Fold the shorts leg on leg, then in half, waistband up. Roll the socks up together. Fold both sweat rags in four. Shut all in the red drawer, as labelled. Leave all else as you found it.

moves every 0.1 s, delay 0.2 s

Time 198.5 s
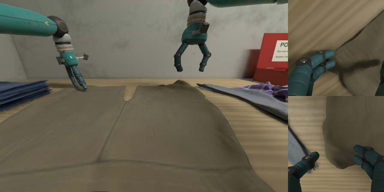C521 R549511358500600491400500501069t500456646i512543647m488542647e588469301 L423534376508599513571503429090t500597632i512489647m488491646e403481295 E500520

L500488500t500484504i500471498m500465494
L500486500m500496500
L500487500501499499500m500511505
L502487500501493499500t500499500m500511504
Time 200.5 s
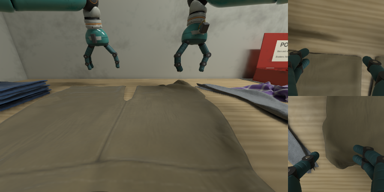C521 R549511358500600491400500501069t500456646i512543647m488542647e588469301 L458511379504596528599493508110t500564646i512438647m488437646e417474302 E500520

L532498500503488491500
L534498499503488491500
L535498499503488491500
L536499500503488491500e518509504
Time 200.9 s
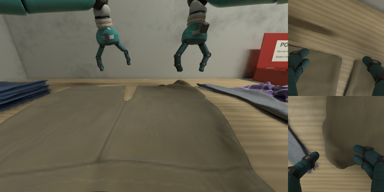C521 R549511358500600491400500501069t500456646i512543647m488542647e588469301 L470510379510594533595481524110t500564646i512438647m488437646e420475303 E500520

L536499500503488491500
L530500500502490493500
L521500500501493495500
L511500500
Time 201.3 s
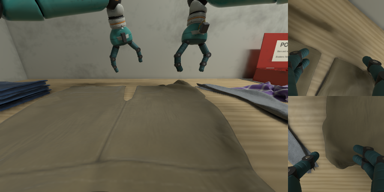C521 R549511358500600491400500501069t500456646i512543647m488542647e588469301 L486510379516591539586468539110t500564646i512438647m488437646e427478305 E500520

hold
L500500500501500500500
hold
hold
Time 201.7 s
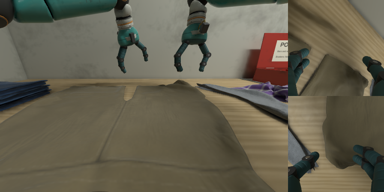C521 R549511358500600491400500501069t500456646i512543647m488542647e588469301 L492509379518589541582463545110t500564646i512438647m488437646e431479305 E500520

Rt500504500i500496500m500496500 L499500493499501501500t500498500i500503500m500505501
R501500501t500505500i500495500m500495500 L500500484498501501500t500490500i500511500m500513501
R501500501501500501500m500495500 L500500475496501501500m500512500
R501500502t500501500i500499500m500499500 L501500469495502502500t500491500i500511500m500511500
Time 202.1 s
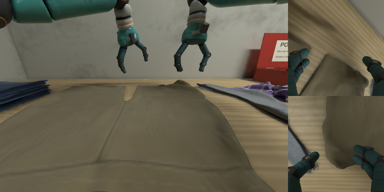C521 R549511358500600491400500501068t500457646i512542647m488542647e588469301 L492510378517589541582464544109t500564646i512438647m488437647e430479305 E500520

R502501502502500501500t500507499i500494499m500494499 L502500466495503502500t500494500i500511500m500510500
R502501502t500502500i500497500m500498500 L503500466495502502500t500495500i500511500m500511500
R502501502t500507499i500494500m500494500 L504500466495502502500t500494500i500511500m500511500
R501500502502500501500t500499500i500500501m500501500 L504500467495502503500t500492500i500504500m500504500
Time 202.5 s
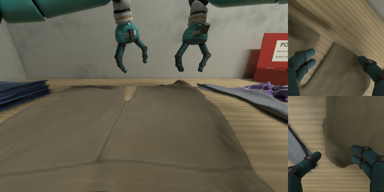C521 R550512359499600493400499501059t500462646i512538647m488538647e589469301 L492510365516592535584468544085t500553646i512451647m488452647e425480304 E500520

R501501502i500501500m500501500 L504500468494503503500t500491500i500505500m500505500
R502501502502500500500 L505499468494503502500t500491500i500504500m500504500
R501502503 L506499468495502502500t500497500i500500499m500501500e495489500
R501502502502501501500 L506500469495502502500t500494499i500509499m500509499e494480501
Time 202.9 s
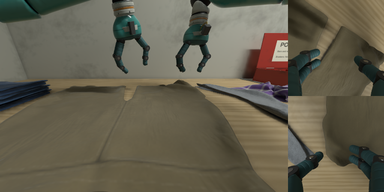C521 R551512359498600495400498501053t500465645i512535647m488535646e590469300 L494510350514595528587475543068t500545646i512460647m488460647e423481303 E500520

R501501502 L506500469495502502500t500497500i500502500m500501500e496482501
R502501502501500501500 L507500469495502502500t500492499i500506500m500506499e500485501
R501502502502500501500 L507500470495503502500t500499500i500498500m500498500e502488501
R501503502 L507500471495503502500m500498500e503488501
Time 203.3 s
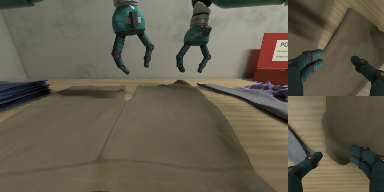C521 R551512360497600498400497502055t500464645i512536647m488536646e591470300 L496509336512597521589480542055t500538645i512466646m488466647e421475304 E500520

R501503502501500500500 L508501470495503503500e503487501
R501501503 L508501471496503503500e507490502
R501502502501500501500 L510503471497504503500
R501503502 L512503471498504502500e511494503
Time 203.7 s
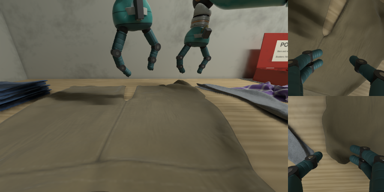C521 R552513361496600500400496502055t500464645i512536647m488536646e592470299 L499509323509599514591487539055t500537645i512465646m488465647e422470304 E500520

R501503503501500501500 L513503471497504502500e512487502
R501503503 L514505472497504503500
R501503502501500500500 L515506473498504503500
R501505502501500500500 L516508472497504503500
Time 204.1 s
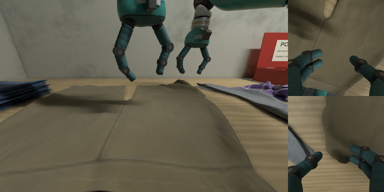C521 R552514363495600501400495501055t500464645i512536647m488536646e592470299 L505511308505599509594492533055t500537645i512464646m488465647e429465305 E500520

R501504502 L518508473497504502500
R501504502501500501500 L519508473498504502500
R500505502 L520509473498504503500
R501505503501500501500 L520509473498504503500
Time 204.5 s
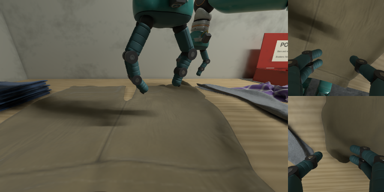C521 R553516364495600502400495501055t500464645i512536647m488536646e593472299 L511514298502600506596497529055t500537645i512464646m488465647e437467306 E500520

R501505503 L521510474497504502500
R501505502501500500500 L522511475497504502500
R500505502501500500500 L523511475498504503500
R500505502501500501500 L522510476498504503500
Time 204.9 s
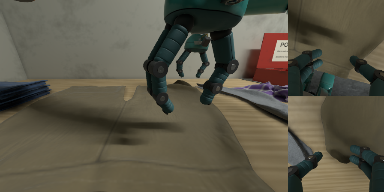C521 R553518365494600503400494501055t500464645i512536647m488536646e593473299 L519518286498600502597502523055t500537645i512464646m488465647e450468306 E500520

R500504502 L518509481498503502500
R500503502 L513507486498502501500
R500502501 L507503493
hold
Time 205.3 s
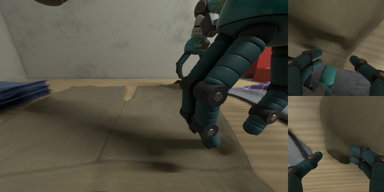C521 R553520366493600505400493501055t500464645i512536647m488536646e593474299 L528523276493600499598507517055t500537645i512464646m488465647e463470304 E500520

L500500500
hold
hold
R500502500 L500502500
R500505500501500500500 L500504500
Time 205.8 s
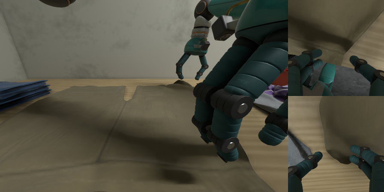C521 R553521366493600505400493501055t500464645i512536647m488536646e593474299 L530523274493600499598507516055t500537645i512464646m488465647e466471303 E500520

R501508499 L500507499
R501509499 L501509499
R501510500 L501509499
R501511500500499500500 L500509499
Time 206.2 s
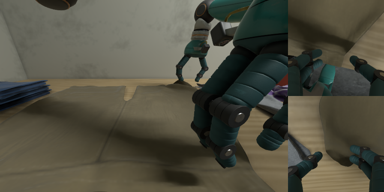C521 R553523366493600505400493501055t500464645i512536647m488536646e594475299 L530526273493600498598507516055t500537645i512464646m488465647e465472303 E500520

R501512499 L500509499
R501511499 L500509499
R501508500 L500507499
R501506500 L500505499
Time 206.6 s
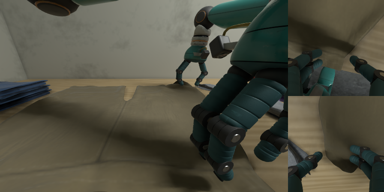C521 R554528365493600505400493500055t500464645i512536647m488536646e594478298 L530530273493600499598507516055t500537645i512464646m488465647e466474303 E500520

hold
L500501500
hold
hold
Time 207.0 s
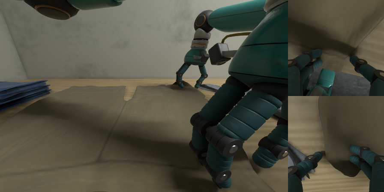C521 R554530365493600505400493500055t500464645i512536647m488536646e595479298 L530531273493600499598507516055t500537645i512464646m488465647e466476303 E500520

R500501500 L500501500
R500502500 L500502500
R499503500 L500502500
R499502500 L500502500
R500502500 L500503500
R500503500 L500503500
